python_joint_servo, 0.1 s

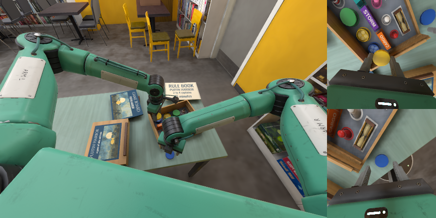R joints 85 10 -111 122 -106 75 -54, 337 28 62, 0 0 -100, -19 -98 0, 62. L joints 99 35 -116 116 88 -69 -20, 491 134 114, -1 0 -100, -99 16 1, 46. Torso joints 658. Base. Camera 129 18 643, 61 14 -78, 22 -98 0
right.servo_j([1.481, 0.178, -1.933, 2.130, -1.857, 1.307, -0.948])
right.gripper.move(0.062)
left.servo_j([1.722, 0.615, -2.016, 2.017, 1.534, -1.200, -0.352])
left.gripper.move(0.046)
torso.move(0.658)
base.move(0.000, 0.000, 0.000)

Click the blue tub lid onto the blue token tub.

right.servo_j([1.449, 0.171, -1.965, 2.115, -1.900, 1.291, -0.939])
left.servo_j([1.719, 0.519, -1.996, 1.870, 1.590, -1.194, -0.613])
left.gripper.move(0.041)
torso.move(0.651)
